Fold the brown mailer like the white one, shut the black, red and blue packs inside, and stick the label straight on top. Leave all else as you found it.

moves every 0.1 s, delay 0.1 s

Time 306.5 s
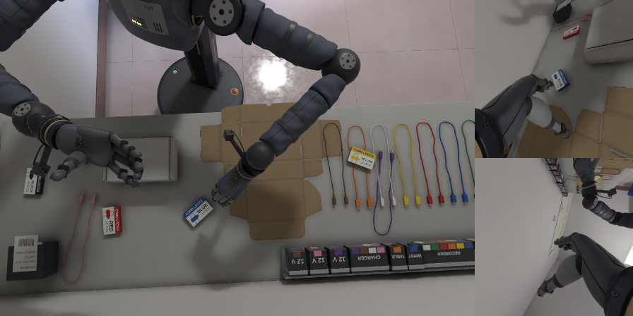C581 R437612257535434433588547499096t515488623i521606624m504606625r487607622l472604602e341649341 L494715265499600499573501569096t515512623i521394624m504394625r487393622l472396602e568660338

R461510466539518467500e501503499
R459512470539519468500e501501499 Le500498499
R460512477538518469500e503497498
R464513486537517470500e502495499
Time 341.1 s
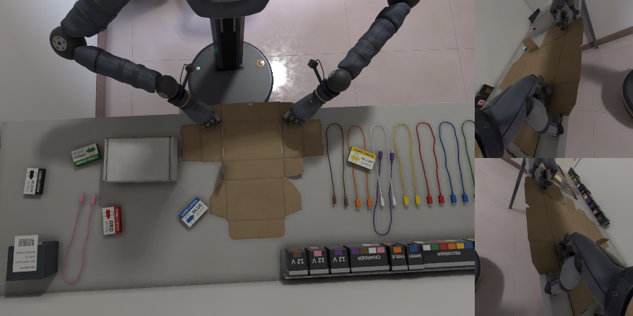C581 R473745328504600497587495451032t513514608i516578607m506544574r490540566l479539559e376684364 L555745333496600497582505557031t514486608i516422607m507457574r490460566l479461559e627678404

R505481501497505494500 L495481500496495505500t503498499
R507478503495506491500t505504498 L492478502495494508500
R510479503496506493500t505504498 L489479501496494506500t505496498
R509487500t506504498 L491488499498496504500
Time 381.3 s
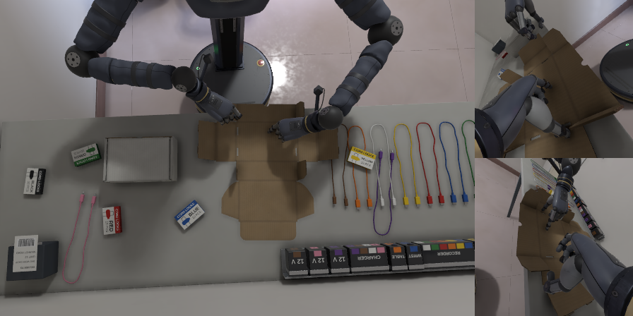C581 R491727327511599494587488453030t516516607i516578608m506543575r490540566l479539559e386685354 L546742316500600500600500506070t515512623i515397625m507457574r490460566l479461559e614684379

R494508506500506500500 L503509500t499498500
R497520505499505498500 L503510501t499497500
R504528501498504497500 Lt499496500
R514522498499506499500e514519500
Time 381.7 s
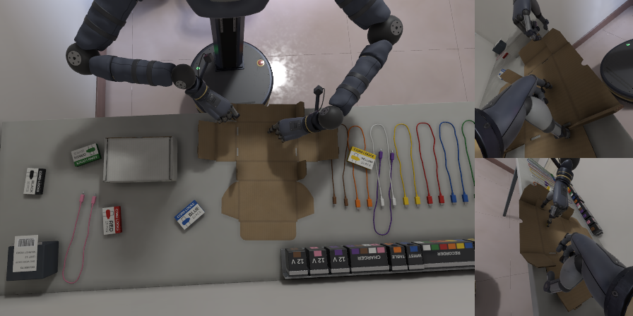C581 R490735329513599492583485447030t516516607i516578608m506543575r490540566l479539559e385690358 L546742316500600499600501506070t515512622i515397625m507457574r490460566l479461559e614684379

R523507497501509502500 Lt499495501
R527493497502512502500
R528486497501513501500
R530488497501512501500
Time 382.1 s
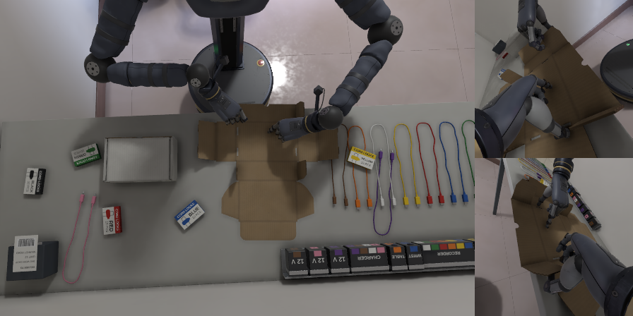C581 R501734329510599492574487434030t516516607i516578608m506543575r490540566l479539559e397697352 L546742316500600499600500506069t515511622i515397625m507457574r490460566l479461559e614684379

R531495497500510501500
R530506498500509501500
R526516498500510500500
R519524497500511500500t501500500e525517503
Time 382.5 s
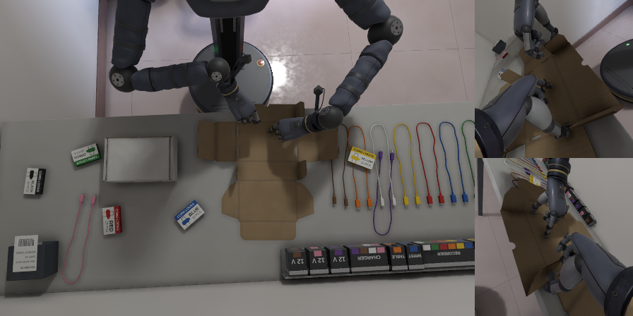C581 R513735328508599491564488424030t515516607i516578608m506543575r490540566l479539559e413704349 L546742316500600499600500506069t515511622i515397625m507457574r490460566l479461559e614684379

R511526498500509500500e516514505
R501507499500501500500
R492485500500494500500
R484475499500490500500
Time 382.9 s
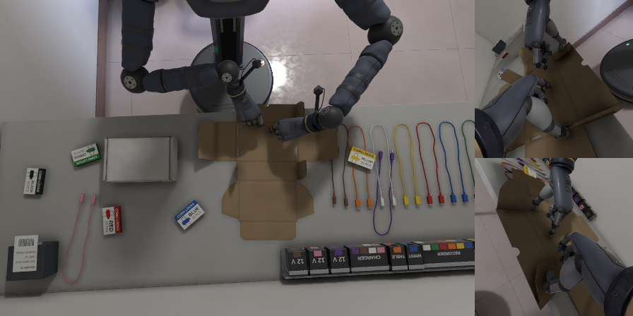C581 R514738328507599490561488422030t516516607i516578608m506543575r490540566l479539559e415705349 L546742316500600499600500506069t515511623i515397625m507457574r490460566l479461559e614684379

R477476500500489500500t500503500i500496500 L503509500
R467478499500486499500t501511499i501489500 L503505500
R458480496500482499500t500506499i501495499m500500499r500500499l500500499 L503500501
R456487489499481497500t501513496i502488495m500500497r500500497l500500498e441462517 L503496501
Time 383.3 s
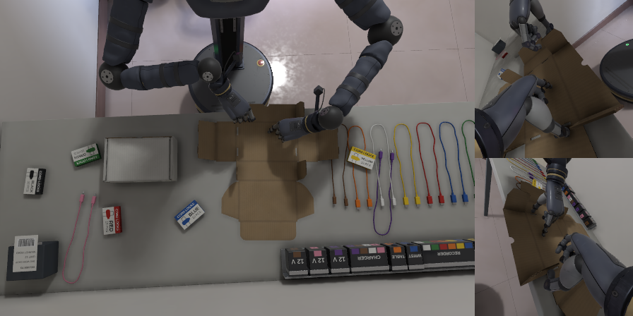C581 R498727327511599492578487439019t517524606i517571607m506543574r490540566l478539559e397695351 L546741316500600500600500506064t514508623i516402626m507457574r490460566l479461559e614684379

R458492483498481494500t500499500i500497500m500501500r500500499l501500500 L502492500t500501500i501509502
R459495480498481493500t500498501m500500501r500500501 L499490499t501504500
R460496478498482493500t500498502 L494489497500501499500i500493498
R462497478497483494500i500498500l500500501 L488493494i499488497e493496488
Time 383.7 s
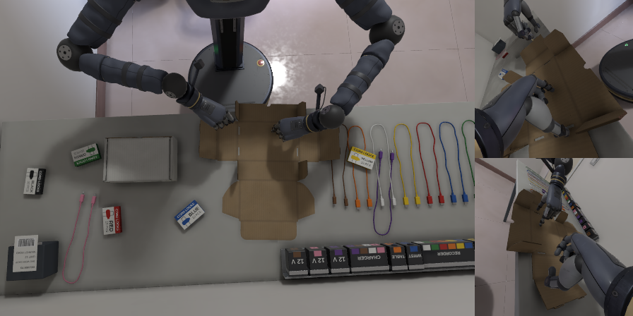C581 R483726320520598493589478460017t517524606i517567607m506544574r490540566l479539559e377679360 L546738316502600500600498506064t515511623i516407627m507457574r490460566l479461559e614682378

R465497479497485494500t501510497i502490496m500500498r500500498l500500499 L483498491500502500500t500501500i499488497
R465498480498485494500t500501500i500499500m499500500r500500499l500500501e489498515 L480500490500502500500
R464500481498484493500i499503501m500500501r500500501e494512515 L479501490500502500500i500497499
R467508485497485489500t500497501m500500501r500500501l500500501 L479502490500502500500
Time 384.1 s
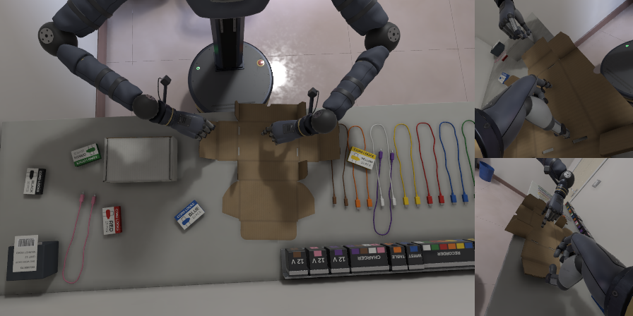C581 R468725311530595495593469481011t517528606i518564607m506543574r490540565l479539560e372677366 L538737311502600500600498503071t515512623i515395624m507457574r490460566l479461559e609683371

R474521491497490485500 L480505491500502500500
R483524495497495486500 L485505493
R493514499 L493503497499501500500
hold
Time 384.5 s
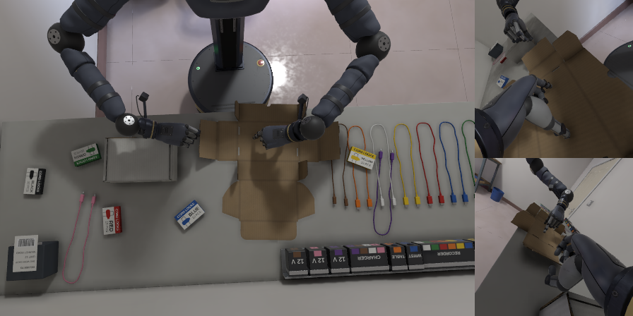C581 R461732308547588495588453491013t517527606i517567608m506543574r490540566l479539560e372685372 L531739308502600500600498501071t515512623i515396624m507457574r490460566l479461559e604684367

R501499501
L501500500
hold
hold
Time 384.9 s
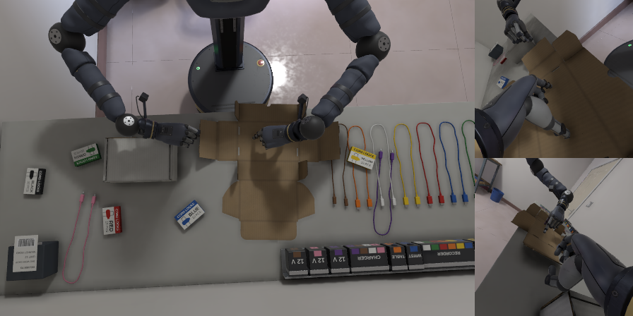C581 R461732308546588495588453491013t517527606i517567608m506543574r490540566l479539560e372685371 L532739308502600500600498501071t515512623i515396624m507457574r490460566l479461559e604684367

R500500501
R500500501
hold
hold
R512508502500500499500t500501500 L503511501
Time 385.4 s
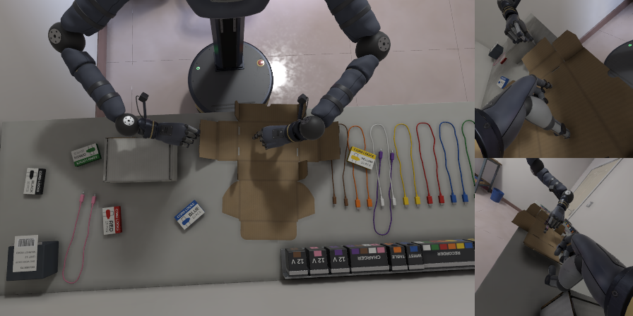C581 R461732308546588495588453491013t517527606i517567608m506543574r490540566l479539560e372685372 L532739308502600500600498501071t515512623i515396624m507457574r490460566l479461559e604684367

R524515504500501498500t500503499i500497499m500500499r500500499l500500499 L505520501500501500500
R529519503t500503500i500497500m500500501r499500500 L505516501
R524517500t500502500m500501500r500500499
R514511498t501505499i501496499m500500498r500500498l501501498e507506494 L502509500
